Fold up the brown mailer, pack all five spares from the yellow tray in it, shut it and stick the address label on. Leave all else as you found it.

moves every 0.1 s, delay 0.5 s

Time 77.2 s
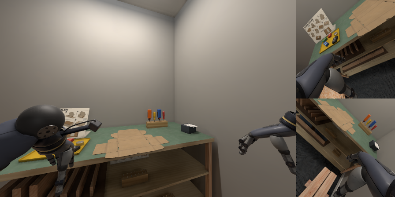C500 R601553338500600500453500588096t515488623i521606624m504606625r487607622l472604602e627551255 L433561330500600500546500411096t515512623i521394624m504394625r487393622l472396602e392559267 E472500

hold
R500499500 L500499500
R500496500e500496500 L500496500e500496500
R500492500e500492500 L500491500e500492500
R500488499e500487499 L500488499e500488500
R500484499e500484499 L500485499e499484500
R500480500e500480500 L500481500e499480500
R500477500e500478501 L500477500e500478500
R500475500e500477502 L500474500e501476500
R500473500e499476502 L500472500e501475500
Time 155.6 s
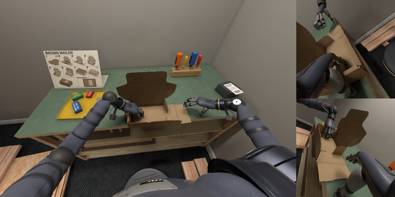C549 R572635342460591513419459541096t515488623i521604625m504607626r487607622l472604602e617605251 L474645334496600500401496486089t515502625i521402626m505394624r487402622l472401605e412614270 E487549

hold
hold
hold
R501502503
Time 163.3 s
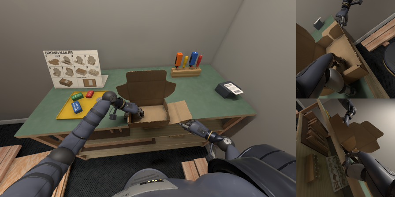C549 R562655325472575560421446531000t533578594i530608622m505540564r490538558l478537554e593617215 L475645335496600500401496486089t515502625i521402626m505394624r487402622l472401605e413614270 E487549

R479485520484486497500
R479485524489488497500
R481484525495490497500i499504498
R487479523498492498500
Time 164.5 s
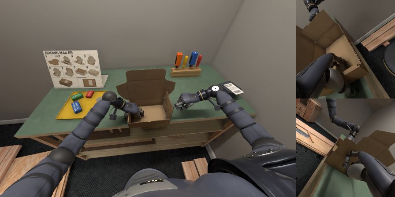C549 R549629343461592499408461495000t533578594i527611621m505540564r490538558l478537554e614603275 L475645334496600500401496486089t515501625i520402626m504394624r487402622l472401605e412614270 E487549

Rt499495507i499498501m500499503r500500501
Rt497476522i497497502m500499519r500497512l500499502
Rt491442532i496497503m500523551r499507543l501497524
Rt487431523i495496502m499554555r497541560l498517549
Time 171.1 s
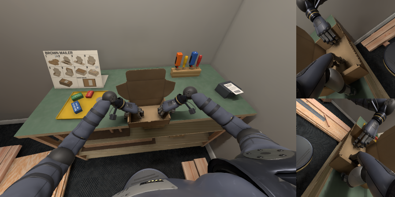C549 R531645339500600501401500490020t516539622i521574625m504575624r488587622l472577609e605605286 L474645335496600500401496486089t515501625i520402626m504394623r487402622l472401605e412614270 E487549

Ri499487496r500495500
R495501500497500500500t503522489i499491498m500499500
R497500501490499501500t502515493i500496499m500502500
R499500503484499502500t502510497i500499500m500503501r500498500
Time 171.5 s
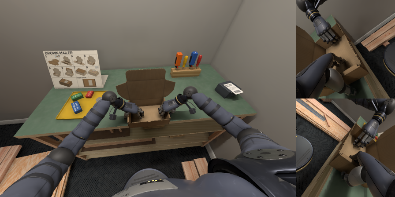C549 R531646339500600501401500490012t516542621i521569625m504570624r488579621l472573609e605605286 L474645335496600500401496486089t515502625i520402626m504394623r487402622l472401605e412614270 E487549

R499500504482499501500t502506498i500500499
R499500503482499501500i500498500m500500501l500499500
R499502503482499501500t501506498i500498500l500497500
R500505503485500500500t501506498
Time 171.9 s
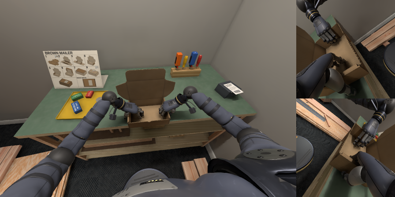C549 R531646339500600498401500490009t516544621i520567624m504568623r488574621l472572609e605605286 L474645335496600500401496486089t515502625i520402626m504394623r487402622l472401605e412614270 E487549

R501510504489501499500
R501514503492501499500t501507498i500498500
R502517502492501499500t500507498l501499500
R503518502491502499500t500507498
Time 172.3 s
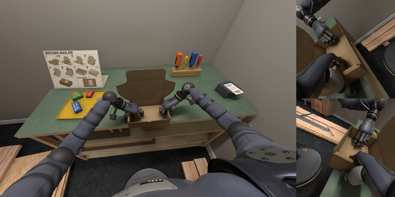C549 R532645339499596473401495489011t516543622i521568625m504570624r488572621l472572609e600605293 L475645335496600500401496486089t515501625i520402626m504394624r487402622l472401605e412614270 E487549

hold
Rt499506498
hold
hold
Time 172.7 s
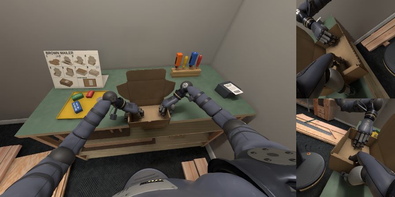C548 R532644340499595468401495487012t516541623i521566625m504570624r488572621l472569609e596606297 L475645335495600500401495486088t514501626i520402626m503393624r487402622l472401605e413614271 E487549

Rt499510496i500498499m500499500
Rt501522490i500491497m500496499r500498500
Rt503534480i500484494m500492497r500496500
R503517501t503534480
Rt503534480i499484495m500495499r500496500l501499500
hold
Ri499484494
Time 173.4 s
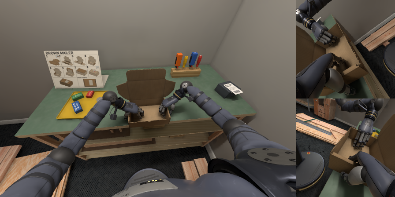C548 R532645341499595468401495487012t517541623i521565625m504569624r488572621l472568609e596606297 L475645335495600500401496486088t514501626i520402626m503393624r487402622l472401605e413614271 E487549

Rr500496499
Rr500496499
Rm500496498
Rr500498500
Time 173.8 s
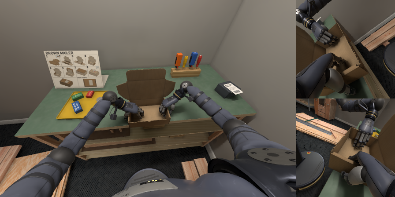C548 R532645341500595469401495486007t517542623i521564624m504565623r488570621l472568609e596606297 L475645335495600500401495486088t514501626i520402626m503393624r487402622l472401605e413614271 E487549

R503515501
R503512501
R503510501r500497500
R502508501490503500500
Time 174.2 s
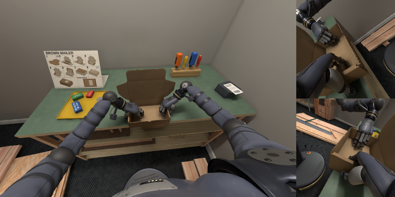C548 R532645341500595469401495486007t517542623i521564624m504565623r488565620l472567609e596606297 L475645335495600500401495486088t514501626i520402626m503393624r487402622l472401605e413614271 E487549

R502506501 L498512500498500505500
R502504501
R502502502
R502500502r500496499
Rt505535479i500483494m500494498l500499500
Rt506535479
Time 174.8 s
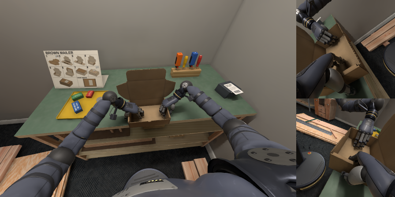C548 R532644340500595468401496486007t516543623i520564624m504565623r488565621l472567609e596605297 L475645335496600500401496486088t514501626i520402626m504393624r487402622l472401605e413614271 E487549

Ri500483494r500496499
hold
Rt506532482i500485495m501496499
Rt505525487i500490497m501499500r500498500 L498512500
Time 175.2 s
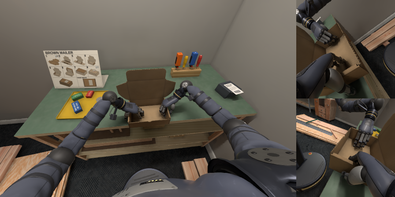C549 R532644340501594466401496487006t515543623i520564624m504565623r488564621l472567609e596605297 L475645335495600500401495486088t515501626i520402626m504393623r487402622l472401605e413614270 E487549

R501501502495503502500t504520491i500493498m500501501r500499500
R501501501502504502500t504516493i500495498
R500502500509504502500t504514495i500496499m500502501r501500500
R499502498514503501500t503512495i500497499
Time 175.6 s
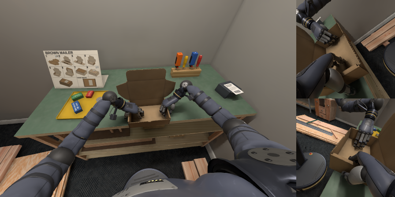C549 R532644339501594465401496486003t515544623i521562624m504563623r487562621l471566609e596605297 L475645335495600500401495486088t515501626i520402626m504393623r487402622l472401605e413614270 E487549

R498503498516502501500t503509496i499497499
R497505497517501500500t503508497m500501500r500498499
R497506497517500500500t502507497i500498499
R497505499511500500500i500498500m500501500
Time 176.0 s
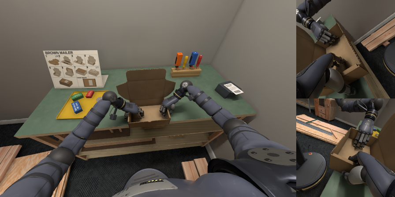C549 R532644339501595468401496487005t515544623i521563624m504564624r487563621l472566609e597605295 L475645335495600500401496486088t515501626i521402626m504393623r487402622l472401605e413614270 E487549

Ri500499500r500499500
R498503501t501507498
hold
Rt502511496i500497499
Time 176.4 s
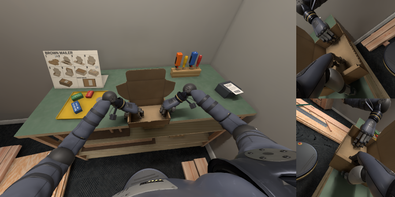C549 R532644339500600492401499489006t517544623i521564624m504566624r488564622l472566609e604605288 L474645335495600500401495486088t515501626i521402627m504393623r487402622l472401605e412614270 E487549

Rt503523489i500491497m500496498r500497499
Rt505535479i500484494m500492497r500495498
Ri499484494
Ri499483494r500494498
hold
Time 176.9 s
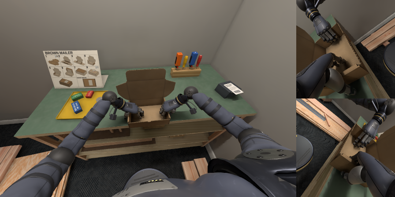C549 R532645339500600502401501490007t517543623i521564624m504567624r488564622l472566609e606604285 L474645335495600500401495486088t515501626i520402627m504393623r487402622l472401605e412614270 E487549

hold
R499502503492500501500t504527485i500487496m500497499r501495499
R501501504485500502500t503521490i500491498m500499500r501496499
R501501504482500502500t502516493i500493498m501500500r501497499
R502502504482500501500t502513494i499494498r500497499
R502503504483500501500t501510496i499494498m500501500r500497499
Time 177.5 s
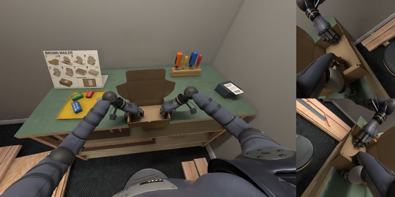C549 R532645339500600502401501489004t517545623i521563624m504564623r487563621l472566609e606604285 L474645335495600500401495486088t515501626i520402627m504393623r487402622l472401605e412614270 E487549

R502504504484499501500t501509496i500495498r500499500l501499500
R502508504487500500500t501508497i500496499
R502514504491501499500t502508497l500499500
R502518504492501498500t500508497i500497499
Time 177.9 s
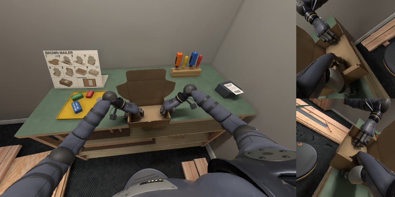C549 R533645339498599484401496489005t517545623i521564625m504565624r488564621l472566609e603605289 L475645334495600500401496486088t515501626i521402627m504393623r487402622l472401605e413614270 E487549

R503520504
R503520503491502497500t500507497l500499500 L498512501
R503520503490502497500m500501501
Rt499507498i500498500r500501500
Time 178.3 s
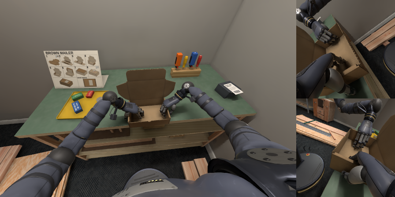C548 R533644340496594467401492488006t516544623i520564625m504566624r488564621l473566609e597606296 L475645335495600500401495486088t514501626i520402626m503393623r487402622l472401605e413614271 E487549

hold
hold
Rt499506498
Rt499505498 L497510502
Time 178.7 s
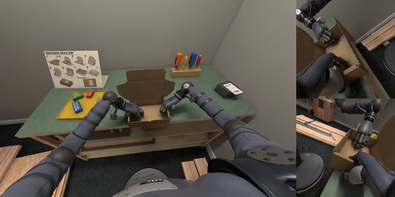C548 R532645341496595468401491487007t517544623i521564624m504567624r488564621l472565609e597606297 L475645336495600500401495485088t514501626i520402626m503393623r487402622l472401605e413614272 E487549

Rt500502499i500499500 L490500504498502500500
R503518503490502497500t500499500i500501500m500501500l500501500 L482488507499503496500
R502510501497503496500t500498500i500502500m500503500r500502500l500503500 L485475508500502496500t501497501i501498500m500504501r500501500l500501500
R502501500505503496500t500497500i500504500m500504500r500504500l500504500 L492472506t501496500
R500502504497499501500t500496500i500505500m500505500r500505500l500504500 L503510503t500495500i500499499m500502500
Rt499482500i500510500m500510500r499512501l500510500 Lt500497500i500501500
Rt499483501i500507500m500508501r499509501l500508500 L502511498t500497500i500502500m500502500r500502500l500501501
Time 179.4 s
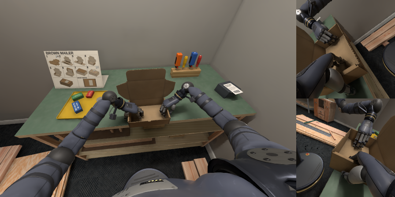C548 R532645341496595469401491487007t517543623i521565625m504567625r488564620l472565609e597606296 L473645335496600500401496486085t514500626i520403627m504397625r487402622l472401605e412614271 E487549

Ri500502500m500502500r499505501l500507500 Lm500502500r500503500l500502501
Rt499494500i500496500m500497500r500498500l500502500 Lm500502500l500502501
Rm500494500r500496500l500499500 Lt500505498i500501499m500505500r500505500l500500501
Ri500498500 Lt500499498i500507499m500512500r500511500l500506503
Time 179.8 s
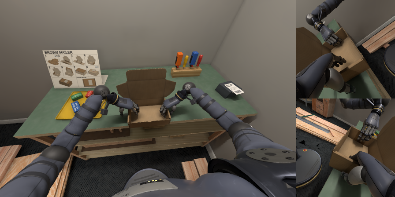C549 R532645339496596473401493487015t517540623i521569625m504571624r488567620l472568609e599605292 L469639335500600500401500488079t515496626i521402627m504401626r487402622l472402605e409612269 E487549

R501504500497500499500 Lt500496499i500508499m500512500r500511500l500511503
R502510498491501498500 L500502500t500491500i500510500m500512500r500512500l500512502
R503514497488503496500 L500500500t500490500i500511500m500512500r500512500l500510500
R503509496496503496500l501500500 L499488501t500491500i500511500m500512500r500507500
